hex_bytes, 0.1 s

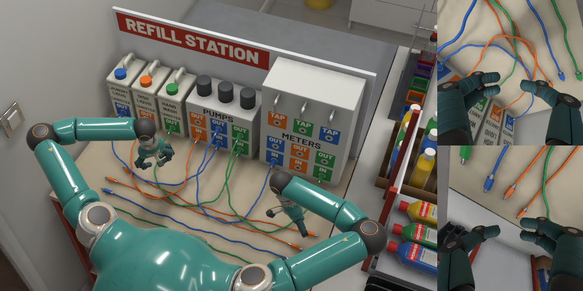R 213 1515 913, 32 95 -6, -22 14 97, 29, tips 0 -24 130, 12 23 131, -12 23 130. L -264 1465 1145, 2 98 20, -90 10 -42, 30, tips 0 24 129, 12 -23 131, -12 -23 131. Base. Camera 1623, -3 77 64, 100 3 0

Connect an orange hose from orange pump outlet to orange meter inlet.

7CA8308527F8825931C4A8008008008008008008008008007248768B17A37CA6D1C44800800800800800800800800800800800800
